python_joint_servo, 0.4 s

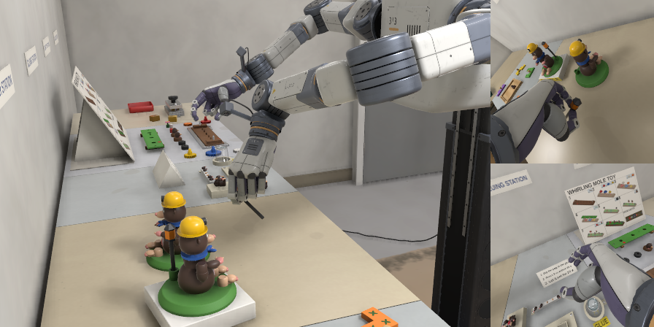R joints 37 95 -65 120 10 -21 144, 515 -389 155, 49 59 -64, 77 -64 0, 54, tips 15 12 124, 24 81 125, 7 82 125, -10 40 66, -22 39 60. L joints 84 22 -105 100 51 -94 132, 552 90 73, 4 -6 -100, -68 -73 2, 0, tips 17 -36 106, 19 -55 107, 7 -44 67, -10 -42 60, -22 -40 55. Torso joints 676. Base. Camera 813 1015 470, -27 -91 -31, -96 29 -4
right.servo_j([0.651, 1.652, -1.127, 2.091, 0.167, -0.361, 2.506])
right.gripper.move(0.054)
right.move_thumb(0.015, 0.012, 0.124)
right.move_index(0.024, 0.081, 0.125)
right.move_middle(0.007, 0.082, 0.125)
right.move_ring(-0.010, 0.040, 0.066)
right.move_little(-0.022, 0.039, 0.060)
left.servo_j([1.474, 0.383, -1.841, 1.750, 0.893, -1.646, 2.308])
left.gripper.move(0.000)
left.move_thumb(0.017, -0.036, 0.106)
left.move_index(0.019, -0.055, 0.107)
left.move_middle(0.007, -0.044, 0.067)
left.move_ring(-0.010, -0.042, 0.060)
left.move_little(-0.022, -0.040, 0.055)
torso.move(0.676)
base.move(0.000, 0.000, 0.000)

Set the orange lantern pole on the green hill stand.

right.servo_j([0.650, 1.655, -1.121, 2.094, 0.181, -0.363, 2.494])
right.gripper.move(0.055)
right.move_thumb(0.015, 0.011, 0.124)
right.move_ring(-0.010, 0.040, 0.065)
right.move_little(-0.021, 0.039, 0.060)
left.servo_j([1.464, 0.600, -1.841, 1.806, 0.651, -1.364, 2.429])
left.move_thumb(0.017, -0.038, 0.105)
left.move_index(0.020, -0.053, 0.106)
left.move_middle(0.007, -0.044, 0.068)
left.move_little(-0.021, -0.041, 0.054)
torso.move(0.674)
